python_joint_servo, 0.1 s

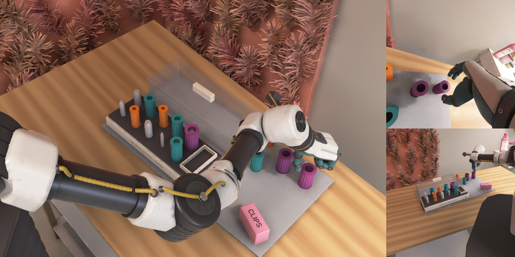R joints 5 55 61 24 -55 60, 348 -742 912, 0 0 -100, 33 -94 0, 52, tips 15 13 124, 24 81 125, 6 80 125, -10 40 66, -22 40 59. Torso joints 453. Base. Camera -393 -492 1875, 66 3 -75, 5 -100 1
arm.servo_j([0.089, 0.952, 1.060, 0.412, -0.965, 1.044])
arm.gripper.move(0.052)
arm.move_thumb(0.015, 0.013, 0.124)
arm.move_index(0.024, 0.081, 0.125)
arm.move_middle(0.006, 0.080, 0.125)
arm.move_ring(-0.010, 0.040, 0.066)
arm.move_little(-0.022, 0.040, 0.059)
torso.move(0.453)
base.move(0.000, 0.000, 0.000)

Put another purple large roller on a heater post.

arm.servo_j([0.097, 0.948, 1.056, 0.406, -0.967, 1.040])
arm.gripper.move(0.053)
arm.move_thumb(0.015, 0.012, 0.124)
arm.move_index(0.023, 0.081, 0.125)
arm.move_middle(0.006, 0.081, 0.125)
base.move(0.000, 0.000, 0.001)
